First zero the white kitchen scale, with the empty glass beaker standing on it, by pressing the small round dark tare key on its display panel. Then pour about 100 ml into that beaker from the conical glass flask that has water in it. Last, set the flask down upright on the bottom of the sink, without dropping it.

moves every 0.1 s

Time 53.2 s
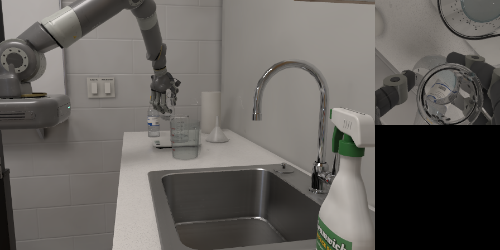C509 R473534627514589543439542433054t500460675i530520678m500537678r470529678e450430509

hold
hold
hold
hold
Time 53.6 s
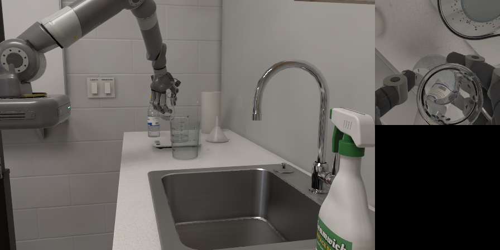C509 R473534627514589543439542433054t500460675i530520678m500537678r470529678e450430509

hold
hold
hold
hold
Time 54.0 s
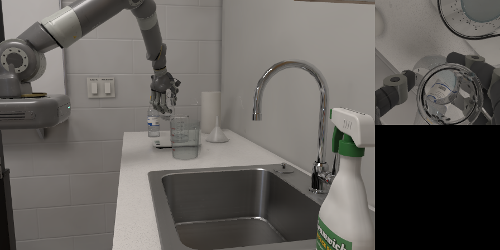C509 R473534627514589543439542433054t500460675i530520678m500537678r470529678e450430509

hold
hold
hold
hold
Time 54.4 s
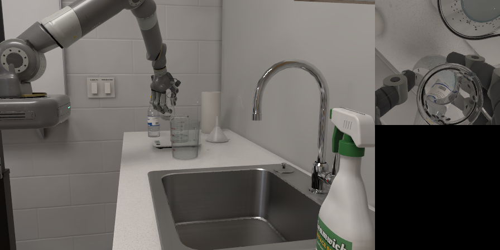C509 R473534627514589543439542433054t500460675i530520678m500537678r470529678e450430509

hold
hold
hold
hold
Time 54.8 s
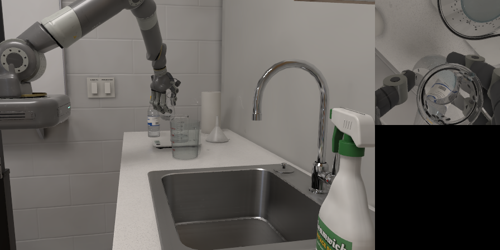C509 R473534627514589543439542433054t500460675i530520678m500537678r470529678e450430509

hold
hold
hold
hold
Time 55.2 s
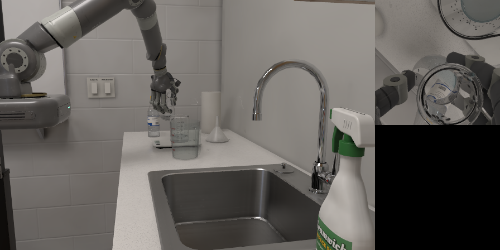C509 R473534627514589543439542433054t500460675i530520678m500537678r470529678e450430509

hold
hold
hold
hold
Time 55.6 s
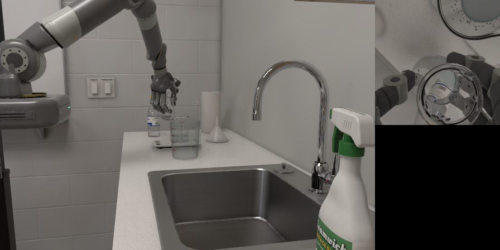C509 R473534627514589543439542433054t500460675i530520678m500537678r470529678e450430509

hold
hold
hold
hold
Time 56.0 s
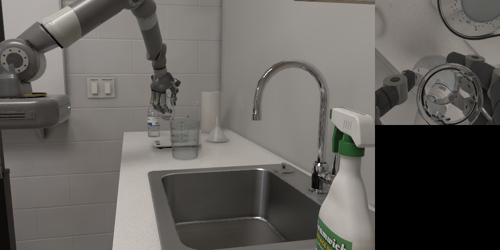C509 R473534627514589543439542433054t500460675i530520678m500537678r470529678e450430509

hold
hold
hold
hold
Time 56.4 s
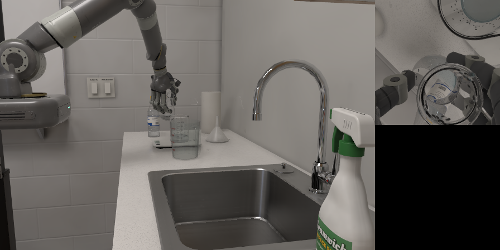C509 R473534627514589543439542433054t500460675i530520678m500537678r470529678e450430509

hold
hold
R499486500499499499500
R499471500497498498500
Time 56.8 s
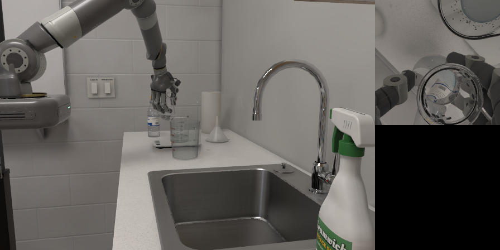C509 R473531627514589542440542432054t500460675i530520678m500537678r470529678e449429508

R500457497495498498500
R502451493494498498500
R505450486493498498500
R507454477493498497500
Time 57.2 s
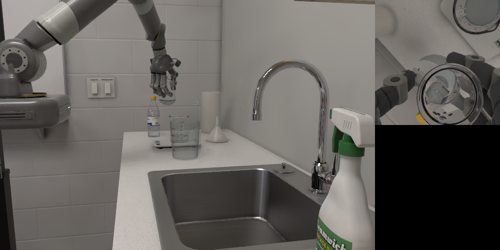C509 R474512623516592535443538427054t500460675i530520678m500537678r470529678e444422505

R510462467493498497500
R513471459493498498500
R515483454493498498500
R515492451493498498500e498493468
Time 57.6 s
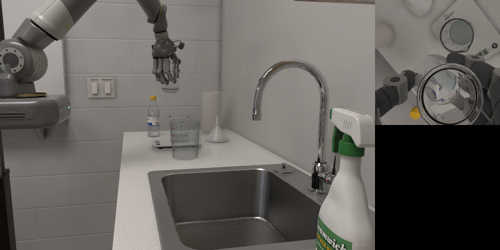C509 R479499606519595526447532422054t500460675i530520678m500537678r470529678e439414495

R515499450493498497500e503499465
R516505449493498497500
R516509450493498498500
R515510451493498498500
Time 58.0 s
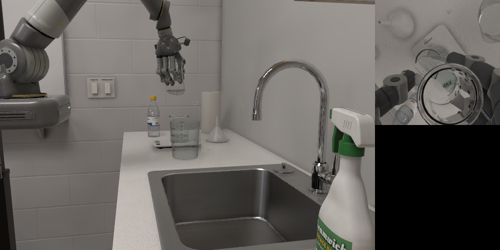C509 R486500584523596518451527417054t500460675i530520678m500537678r470529678e438412481

R514512451493497498500
R514513451493498498500
R515513451493498497500e494498477
R514512452493498497500e495500477
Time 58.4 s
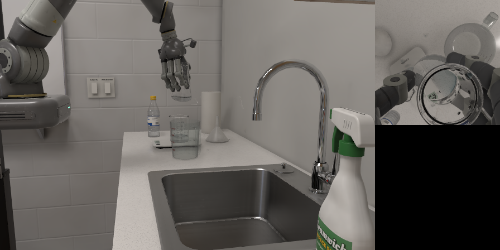C509 R492506562526596509456520413054t500460675i530520678m500537678r470529678e434411470

R514512452493498498500
R514513451493498498500
R515513452493498497500
R514513452493498497500
